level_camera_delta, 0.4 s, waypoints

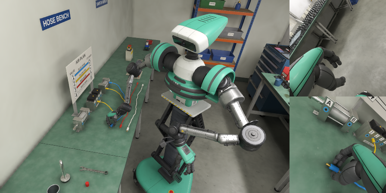R -188 973 1054, -4 100 -1, -89 -3 45, 20, tips 15 28 125, 24 63 126, 6 64 126, -10 40 66, -21 39 60. L 244 820 584, 0 100 0, -67 0 74, 32, tips 15 -23 124, 24 -71 125, 6 -71 125, -10 -40 66, -22 -39 59. Base. Camera 992, 4 56 83, 100 -6 0

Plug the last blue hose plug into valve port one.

R500506500500500500480t499506500i500492500m500492500r500500500l500500500 L500500500t500500500i500500500m500499500r500500500l501500500 B500500500
